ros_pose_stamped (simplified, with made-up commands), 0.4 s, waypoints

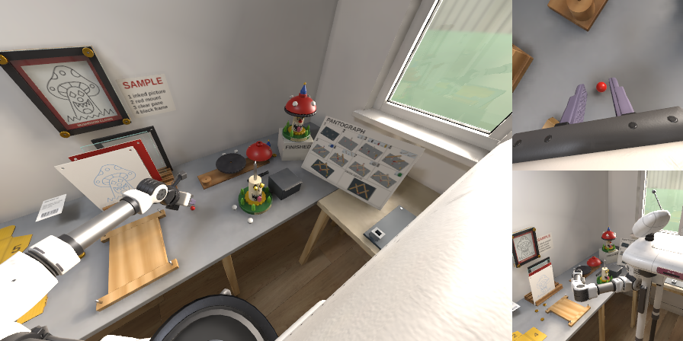R 772 -29 827, 36 -35 -87, -71 -71 -1, 35. Base. Head -31 43. Camera 241 -43 1415, 63 -38 -68, -52 -85 0
pose: {position: {x: 0.7722, y: -0.0289, z: 0.8268}, orientation: {x: 0.893, y: -0.370, z: 0.240, w: 0.096}}
gripper: {position: 0.0352}
base: {forward: 0.0000, left: 0.0000, turn_left: 0.000}
head: {pan: -0.547, tilt: 0.745}

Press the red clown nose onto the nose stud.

pose: {position: {x: 0.7739, y: -0.0341, z: 0.7775}, orientation: {x: 0.893, y: -0.370, z: 0.239, w: 0.096}}
base: {forward: 0.0001, left: 0.0000, turn_left: 0.000}
head: {pan: -0.546, tilt: 0.745}
